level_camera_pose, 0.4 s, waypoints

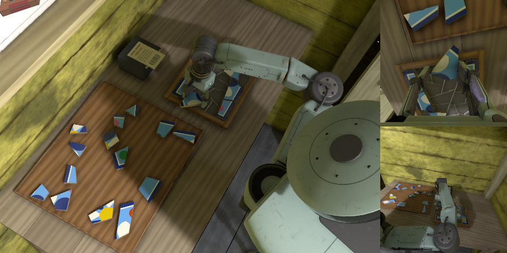R 124 1195 777, 0 100 -1, -78 1 63, 59. Base. Camera 1267, 8 87 48, 100 -9 0
R531799444500600499422501563059 B500500500

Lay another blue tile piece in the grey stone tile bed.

R540799473500600500461500592054
